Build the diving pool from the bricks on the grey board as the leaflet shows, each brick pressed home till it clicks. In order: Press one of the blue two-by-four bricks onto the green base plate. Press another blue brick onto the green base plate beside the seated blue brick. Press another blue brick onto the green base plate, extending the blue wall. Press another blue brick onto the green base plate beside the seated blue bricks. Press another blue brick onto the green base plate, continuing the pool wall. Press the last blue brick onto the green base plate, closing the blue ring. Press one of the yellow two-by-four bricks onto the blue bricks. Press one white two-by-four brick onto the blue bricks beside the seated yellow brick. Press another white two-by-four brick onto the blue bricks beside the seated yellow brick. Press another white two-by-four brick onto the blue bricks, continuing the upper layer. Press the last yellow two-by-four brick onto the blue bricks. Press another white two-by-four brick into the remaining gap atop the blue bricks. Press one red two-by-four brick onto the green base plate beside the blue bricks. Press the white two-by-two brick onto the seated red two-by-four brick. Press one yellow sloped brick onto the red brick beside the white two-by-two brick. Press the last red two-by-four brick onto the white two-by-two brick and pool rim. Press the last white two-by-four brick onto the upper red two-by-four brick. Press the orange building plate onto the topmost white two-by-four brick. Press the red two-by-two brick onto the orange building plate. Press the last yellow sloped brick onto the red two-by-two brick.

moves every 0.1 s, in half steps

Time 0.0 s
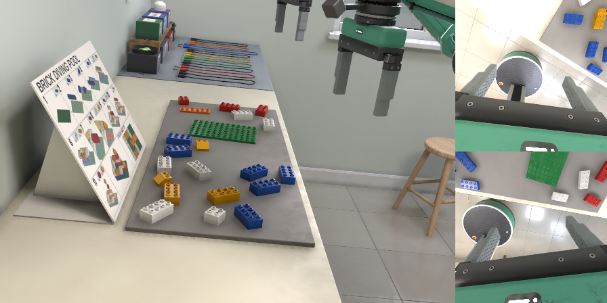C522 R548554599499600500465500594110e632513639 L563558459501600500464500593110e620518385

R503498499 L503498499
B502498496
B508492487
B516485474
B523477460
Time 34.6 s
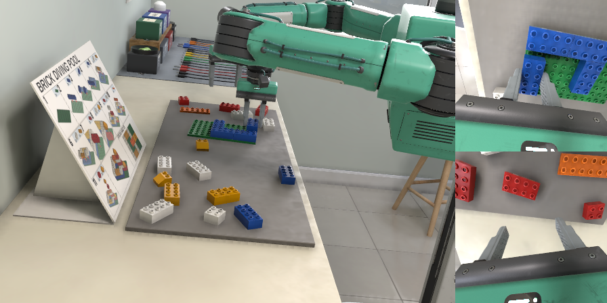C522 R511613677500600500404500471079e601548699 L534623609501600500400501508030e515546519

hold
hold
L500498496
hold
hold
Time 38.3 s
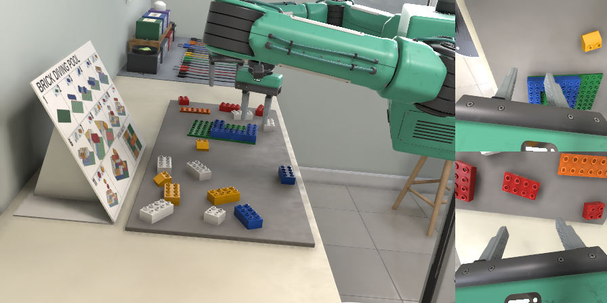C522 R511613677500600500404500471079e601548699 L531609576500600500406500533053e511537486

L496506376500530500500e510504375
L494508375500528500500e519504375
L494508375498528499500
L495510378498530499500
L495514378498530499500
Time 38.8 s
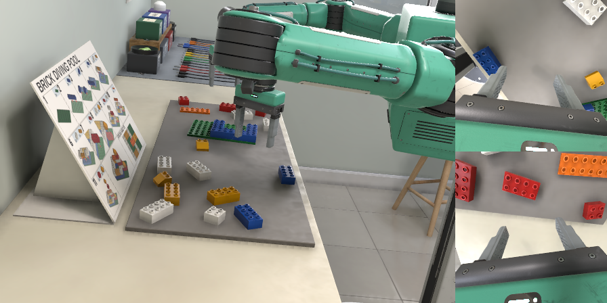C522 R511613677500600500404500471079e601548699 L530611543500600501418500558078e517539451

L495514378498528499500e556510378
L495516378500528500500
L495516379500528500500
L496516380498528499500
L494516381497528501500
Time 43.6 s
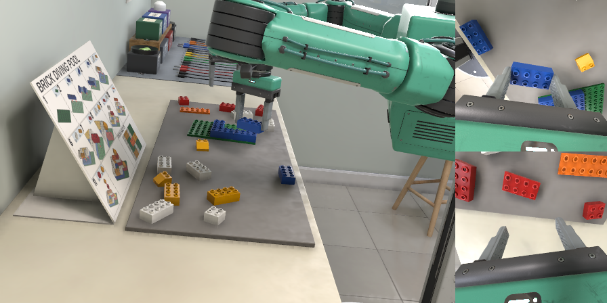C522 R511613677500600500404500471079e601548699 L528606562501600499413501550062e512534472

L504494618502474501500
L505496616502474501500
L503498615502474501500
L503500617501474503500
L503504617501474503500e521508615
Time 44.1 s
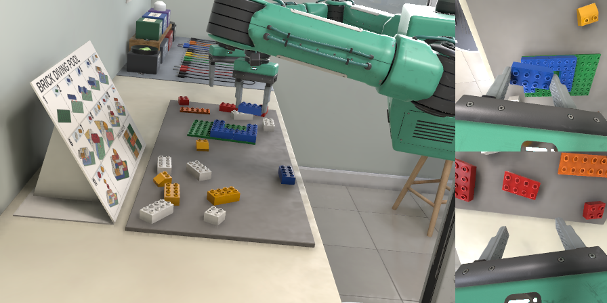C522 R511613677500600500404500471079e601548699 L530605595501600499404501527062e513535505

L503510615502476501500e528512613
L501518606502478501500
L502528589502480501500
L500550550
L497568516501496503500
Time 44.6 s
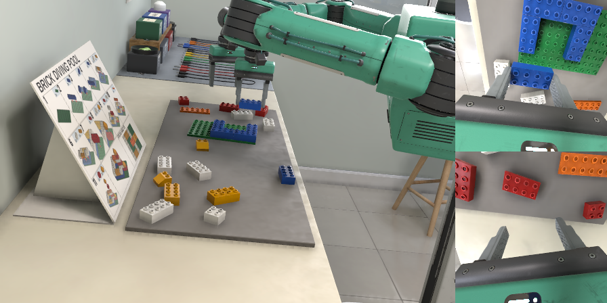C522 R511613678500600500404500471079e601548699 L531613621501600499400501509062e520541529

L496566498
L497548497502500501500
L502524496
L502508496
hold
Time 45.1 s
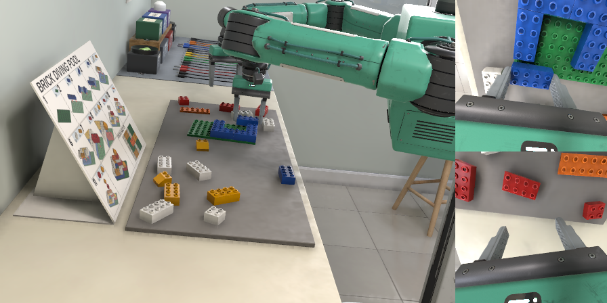C522 R511613677500600500404500471079e601548699 L531624622500600500400500509062e520547530

hold
hold
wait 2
L500496496
L501496494
hold
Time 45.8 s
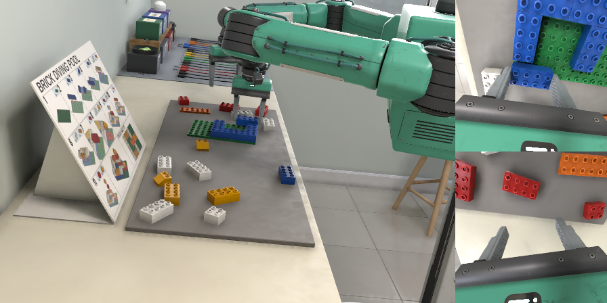C522 R511613677500600500404500471079e601548699 L531624621500600500400500509062e520547530

hold
hold
L503502493
L503506488
L503508488
L501506494
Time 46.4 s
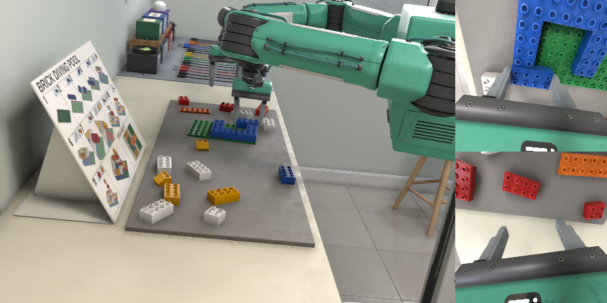C522 R511613677500600500404500471079e601548699 L531625620500600500400500509062e519547529

L499504497
L496504498
L499508497
L502518496
L503532497
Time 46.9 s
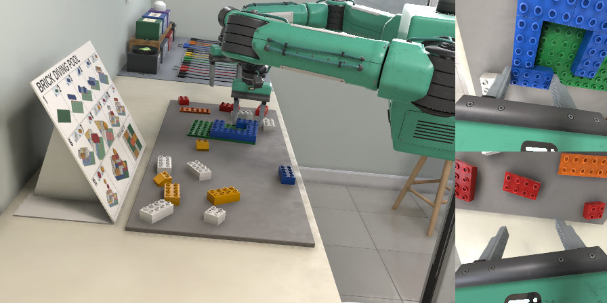C522 R511612677500600500404500471079e601548699 L531626620500600500400500509062e519548529

L503540497
L502520496
L502502496
L502498496
hold
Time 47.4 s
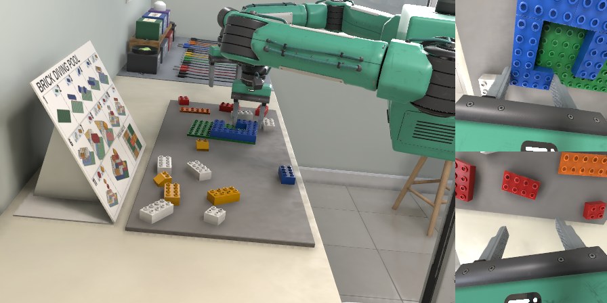C522 R511613678500600500404500471079e601548699 L531627620500600500400500509062e519548529

L503496497
hold
hold
hold
L501498498500500500516
hold
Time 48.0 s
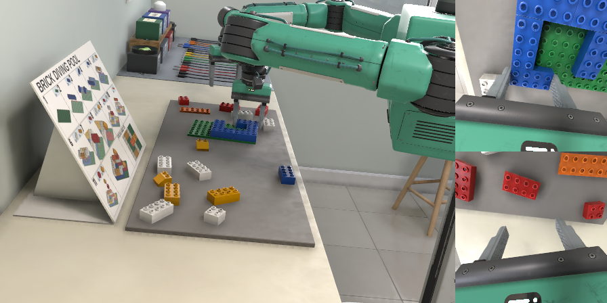C522 R511613677500600500404500471079e601548699 L531626620500600500400500509072e519548529

hold
hold
L502486496
L502464496
L505438483
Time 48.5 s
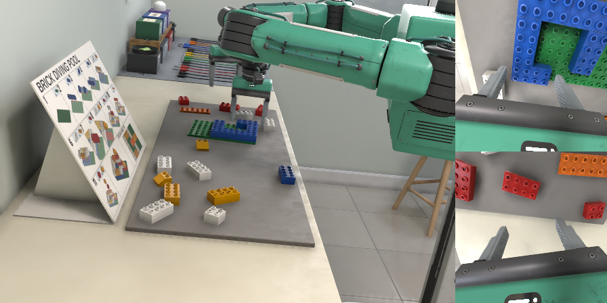C522 R511613678500600500404500471079e601548699 L531622619500600500400500509078e519546528

L512414457500498500500
L520418426500496500500
L528444397500494500500
L532472379500494500468
L533494372500494500500e480480397
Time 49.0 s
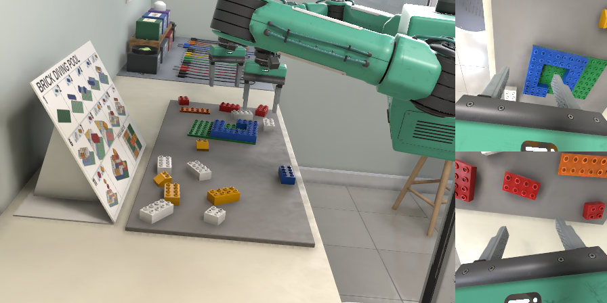C522 R511613677500600500404500471079e601548699 L537607595499600501400499505060e514534509

L535510371499494497500e485490397
L537520372499494497500e489498397
L535528373498494499500
L535532373498494499500
L536536376
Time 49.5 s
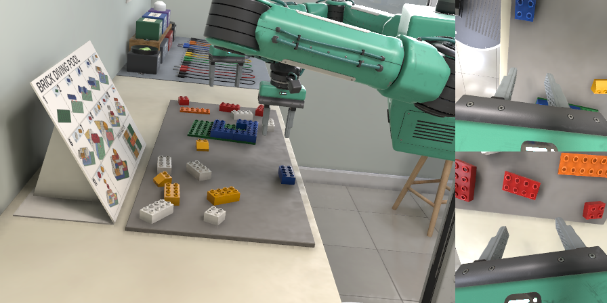C522 R511613677500600500404500471079e601548699 L546613561500600500400500500046e511533480

L534540379499496497500
L528536397498494499500e511518415
L523526425
L515514456
hold
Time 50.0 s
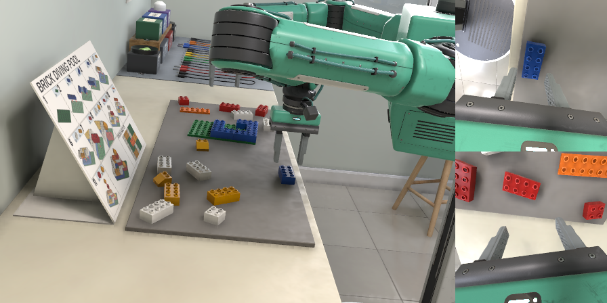C522 R511613677500600500404500471079e601548699 L551621541500600500400500497046e514538461

hold
L501500498
hold
hold
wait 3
L503500499
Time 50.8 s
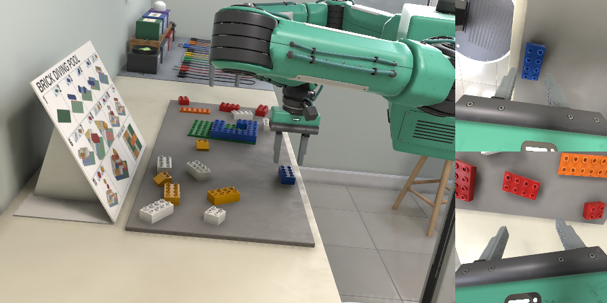C522 R511613677500600500404500471079e601548699 L551621541500600500400500497046e514538460

hold
L501500498
hold
hold
L501508498
L500516500
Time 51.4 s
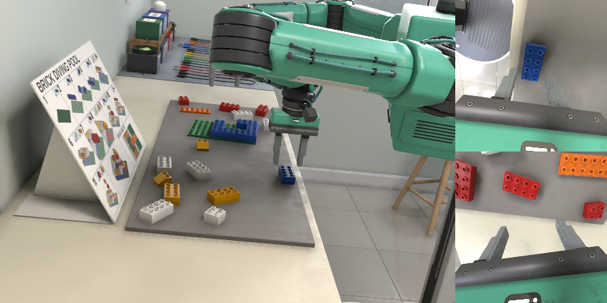C522 R511613677500600500404500471079e601548699 L551622541500600499400500497046e514538461

L502524501
L502528501
L501524498
L502514496500500500460
L502506496500500500460
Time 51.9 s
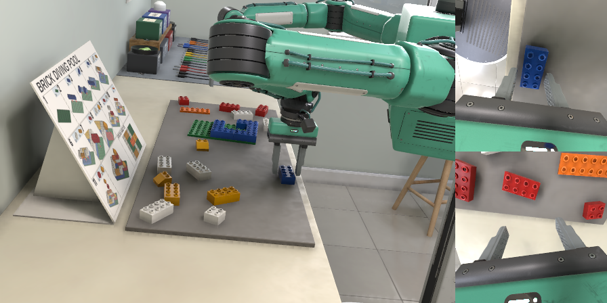C522 R511613677500600500404500471079e601548699 L551628541500600499400500497034e513543462

L501500498502500501460
L501500498502500501490
L500498500500500500490
L497486507500506500490
L491470520500514500500
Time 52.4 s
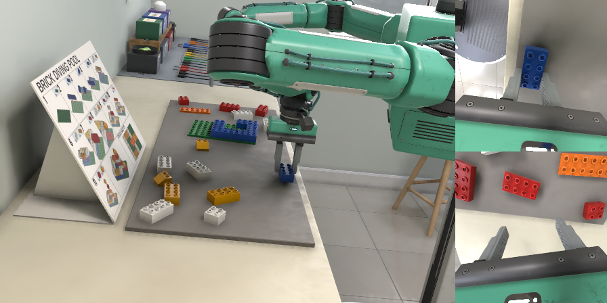C522 R511613677500600500404500471079e601548699 L550626543500600500400500500030e513542462

L481458548500530500500e494466537
L468454578500546500500e491464564
L460458596500558500500e491474575
L458466604502564501500e493484580
L457472606502566501500
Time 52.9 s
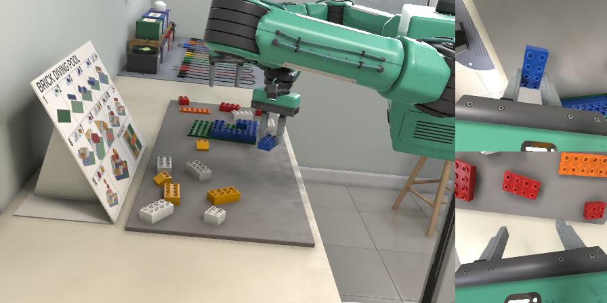C522 R511613678500600500404500471079e601548699 L541616566500600500412500547030e511535479

L455474605502566501500
L456478603502566501500
L455482605502566501500
L455488605502566501500
L455490605502566501500
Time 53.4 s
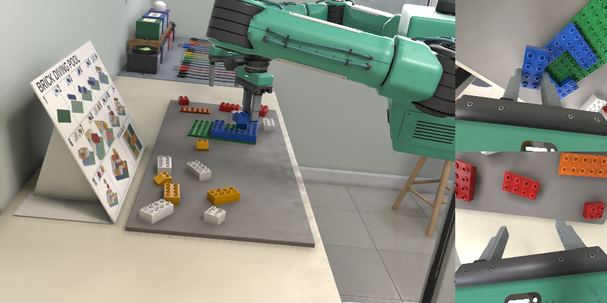C522 R511613677500600500404500471079e601548699 L528611595501600500455501589030e512537502

L454496604501566503500
L456502603501566503500
L461514592501558503500
L468524576502548501500
L480534544502530501500
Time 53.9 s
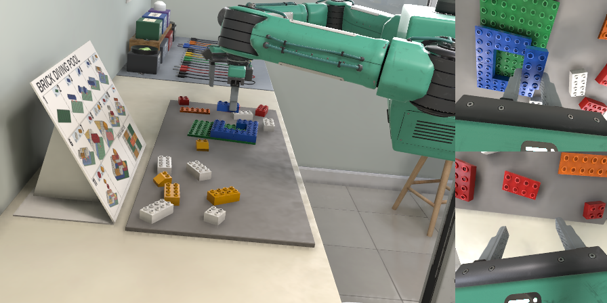C522 R511613678500600500404500471079e601548699 L518614620501600500506500600030e518544526

L492536514501512503500
L499524497
hold
hold
hold
L501518498
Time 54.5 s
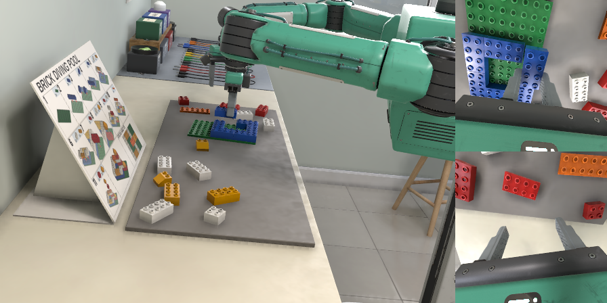C522 R511613677500600500404500471079e601548699 L518619621500600500509500600030e519547528

L503534497
L505530494
L506516492
L505508494
L504508495
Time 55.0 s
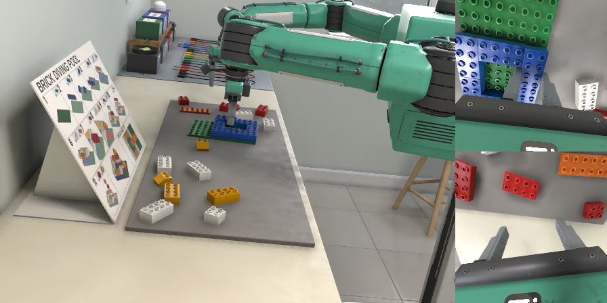C522 R511613677500600500404500471079e601548699 L518625620500600500508500600030e519551528

L502512496501500498500
L502522496
L502538496499500497500
L502546496
L502524496
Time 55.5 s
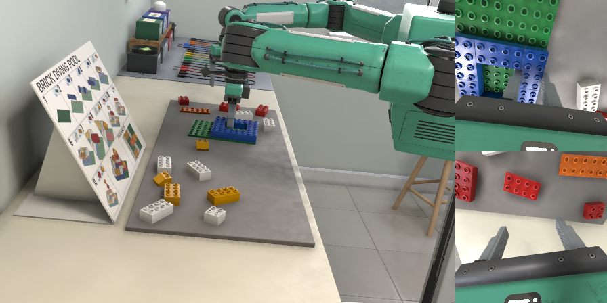C522 R511612677500600500404500471079e601548699 L518627620500600501509499600031e519552528

L502504496
L502500496
hold
hold
hold
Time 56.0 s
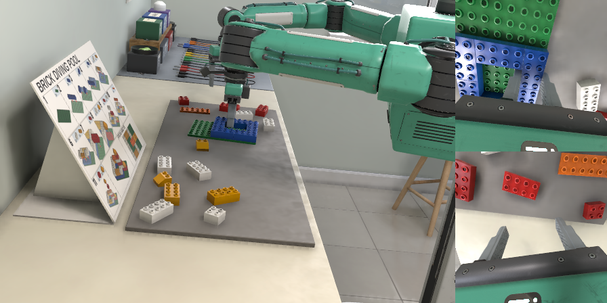C522 R511613677500600500404500471079e601548699 L518627620501600500509500600030e519552528

L502498496500500500515
hold
hold
hold
L503494499
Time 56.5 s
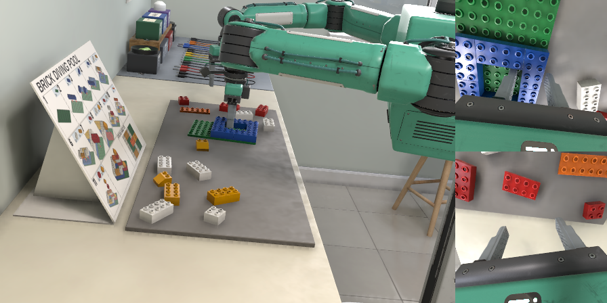C522 R511613677500600500404500471079e601548699 L518627620501600500509500600045e518552528

L503476499
L502454495e500470500
L501424478500496500500
L498404455500492500500
L496418421500488500500
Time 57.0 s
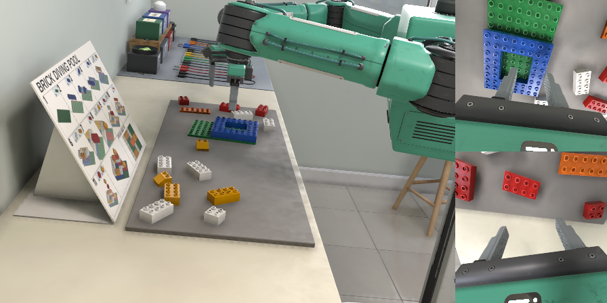C522 R511613678500600500404500471079e601548699 L518610614500600500505500600045e517542522

L496446391500484500500
L496470376500482500500
L497486369500480500500
L497500369498480499500
L497508369499480497500
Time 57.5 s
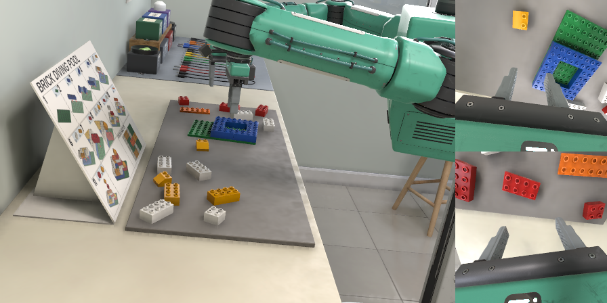C522 R511613677500600500404500471079e601548699 L517604581500600501487499599045e511535491

L497512369499480497500e503500376
L496516367498480499500e511500376
L497520369498480499500e519510379
L496524371498480499500e527514381
L496524371500482500500e537514383
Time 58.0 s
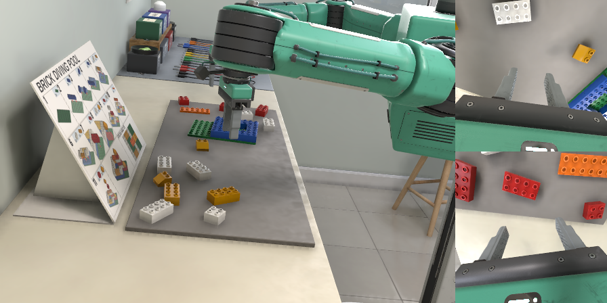C522 R511613677500600500404500471079e601548699 L515610546500600500469500595045e515536457

L498526372500482500500e546520378
L497528374500480500500e553522386
L496530376498480499500e560520389
L497530378498482499500e567520399
L497530385498482499500
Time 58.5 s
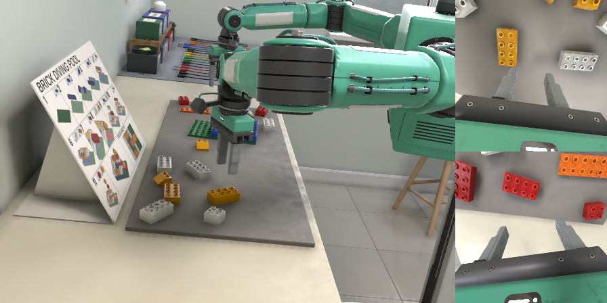C522 R511613677500600500404500471079e601548699 L514618512500600500453500588045e531541425

L498522411500486500500
L500514441500492500500
L500508471
hold
hold
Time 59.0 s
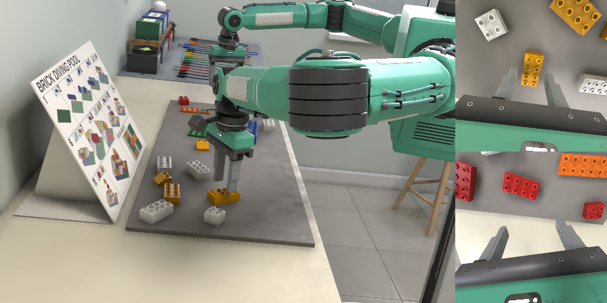C522 R511613677500600500404500471079e601549699 L513621501500600501448500585045e541545414

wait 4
L502498501
hold
hold
hold
L502506501500498500500
L504514502
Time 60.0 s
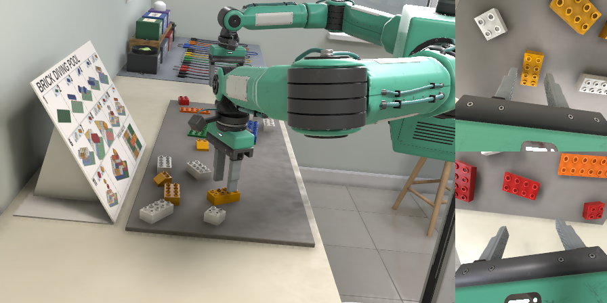C522 R511613677500600500404500471079e601549699 L513621502500600500448500585045e541545414

L502524501
L503528499
L503522499
L503512499499500502460
L502504501499500502460
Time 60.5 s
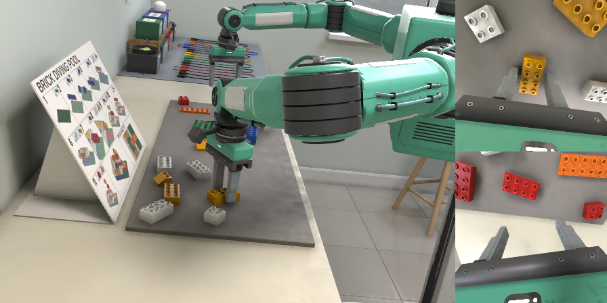C522 R511613677500600500404500471079e601549699 L513628502500600500447500585033e540547415

L502500501500500500467
hold
R503500497 L502498501
R510502483 L501484512500502500500
R520506465 L503468528500506500500e479482522
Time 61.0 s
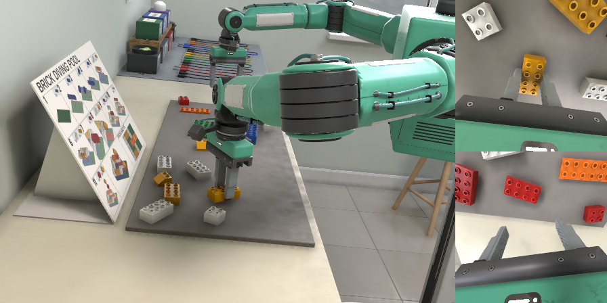C522 R512613675500600500404500471079e601549699 L513625504500600500448500585030e539547416

R535514437 L507458562500514500500e457474549
R547522414 L511456594500520500500e436472579
R552526403 L509460613500522500500
R551522405 L508466620502522501500
R540516426 L510472620502524501500
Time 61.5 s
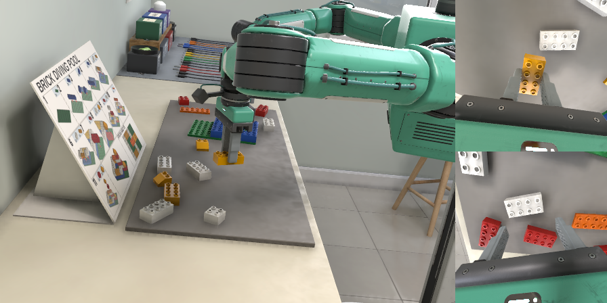C522 R524619652500600501404500471079e603551700 L515615531500600500465500594030e524540437

R526510450 L512476621500524500500e444484620
R513504475 L511480623500524500500e453486626
L510484625502524501500e463490622
R503500499 L510488625502524501500
L511490623502524501500
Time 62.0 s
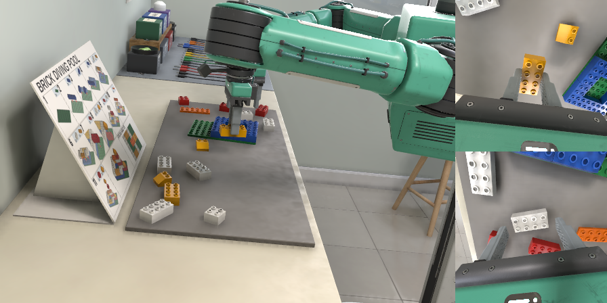C522 R526620647500600500404500471079e602551700 L518611565501600500487501599030e512537470

L511494623502524501500
L510500620502524501500
L508512611502524501500
L506526595502520501500
L503534556502512501500
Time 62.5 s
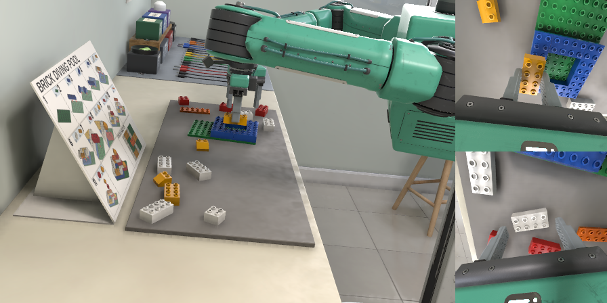C522 R526621648500600500404500471079e602551700 L521615595501600500508500600030e511542501

L501536518
L499522497
hold
hold
R503498499499500502500
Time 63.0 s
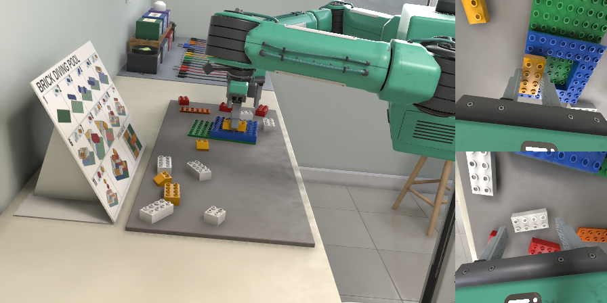C522 R526620647500600500404500471079e602551700 L520619596501600500509500600030e511545504

hold
hold
hold
hold
L502498496e501492503
Le501494503
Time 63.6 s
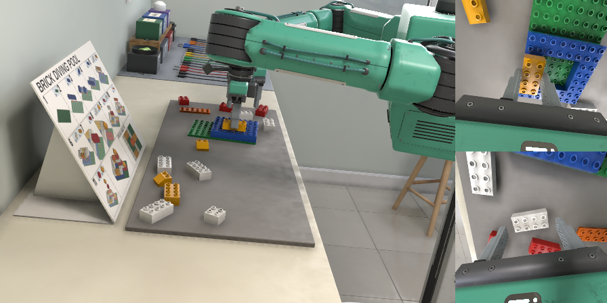C522 R526620647499600500404499471079e602551700 L520619596500600500509499600030e511544504

L502498496
hold
hold
hold
L501504498
L501510498
